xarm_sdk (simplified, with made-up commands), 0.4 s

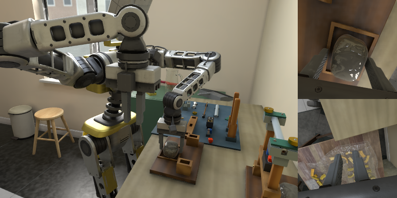R 401 -330 323, 0 0 -100, 95 30 0, 20. L 321 -6 46, 1 3 -100, -94 -34 -2, 72. Base. Camera 696 -662 532, -57 75 -34, 79 61 2
right.set_servo_cartesian([401.3, -329.5, 323.3, 180.0, 0.2, 107.5])
right.set_gripper_position(154)
left.set_servo_cartesian([321.4, -6.5, 46.1, -178.9, 1.1, -70.2])
left.set_gripper_position(557)
base.move(0.0, 0.0, 0.0)

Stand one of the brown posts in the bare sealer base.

right.set_servo_cartesian([401.3, -329.6, 323.4, 179.9, 0.2, 107.5])
left.set_servo_cartesian([321.4, -6.5, 71.6, -178.9, 1.2, -70.2])
base.move(-0.1, 0.0, 0.0)
